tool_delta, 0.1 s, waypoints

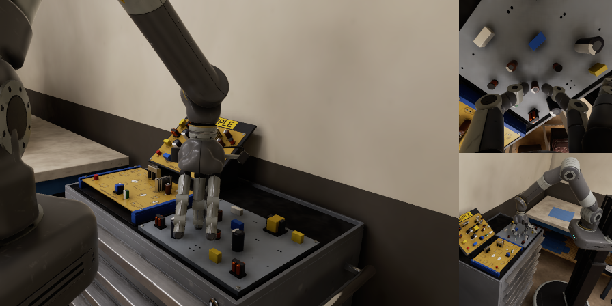R -49 347 741, 0 100 -7, 1 -7 -100, 23, tips 0 -25 176, 30 125 157, 0 22 178, -30 124 157. Base. Camera 378, 1 26 97, 100 -5 0

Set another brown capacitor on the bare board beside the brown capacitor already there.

R500500499500500500498t500503500i500500500m500498500r500500500 B500500500
